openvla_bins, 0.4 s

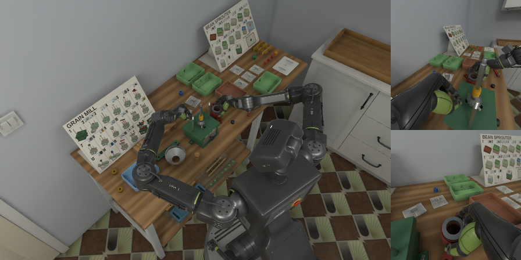R 122 -114 1621, -56 57 60, -19 -80 57, 43, tips 14 7 124, 15 85 125, 7 45 63, -10 43 56, -22 42 51. L -24 -60 1471, 60 43 67, -2 85 -53, 0, tips 16 -41 124, 17 -52 125, 6 -44 67, -10 -41 60, -21 -41 54. Base. Camera 1287, -1 -59 -81

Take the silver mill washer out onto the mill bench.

128 128 128 128 128 128 75 128 128 128 128 128 128 128 128 128 128 128 128 128 128 128 122 94 77 128 128 128 0 129 127 128 128 128 128 128 128 129 128 128 128 128 128 128 128 128 128
